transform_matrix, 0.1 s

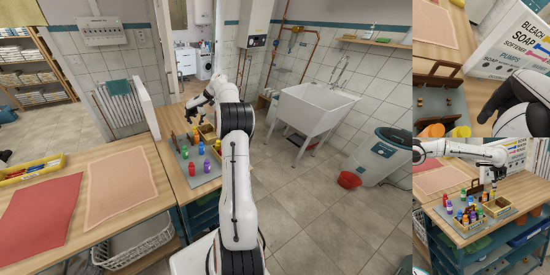R 731 -179 137, 5 -4 -100, 63 78 0, 22, tips 21 36 177, 22 98 178, 9 61 104, -14 57 94, -30 55 84. Base. Camera 17 116 670, 67 -35 -65, -46 -89 0
matrix: -0.775 0.631 0.050 0.731 0.629 0.776 -0.037 -0.179 -0.062 0.002 -0.998 0.137; gripper: 0.022; thumb: 0.021 0.036 0.177; index: 0.022 0.098 0.178; middle: 0.009 0.061 0.104; ring: -0.014 0.057 0.094; little: -0.030 0.055 0.084
base: 0.000 0.000 0.000

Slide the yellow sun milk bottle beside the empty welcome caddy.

matrix: -0.882 0.471 0.001 0.730 0.471 0.882 0.004 -0.168 0.001 0.004 -1.000 0.135; index: 0.021 0.097 0.178; middle: 0.009 0.062 0.106; little: -0.030 0.055 0.085
